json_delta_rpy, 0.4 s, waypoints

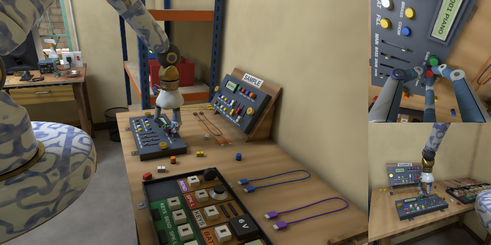R 469 244 49, 2 3 -100, 98 -17 2, 10, tips 0 -14 146, 11 6 146, -11 7 146. Base. Camera 269 -465 426, 30 85 -43, 95 -32 1

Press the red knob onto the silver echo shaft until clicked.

{"arm": {"position": {"x": 0.0, "y": 0.2, "z": -13.2}, "rotation": {"roll": 0.1, "pitch": 0.0, "yaw": 0.0}, "grip": 0.18, "thumb": {"thumb_x": 0.0, "thumb_y": 27.0, "thumb_z": -18.2}, "index": {"index_x": -32.9, "index_y": -19.3, "index_z": -29.0}, "middle": {"middle_x": 31.2, "middle_y": -19.0, "middle_z": -28.0}}, "base": {"forward": 0.1, "left": 0.0, "turn_left": 0.0}}
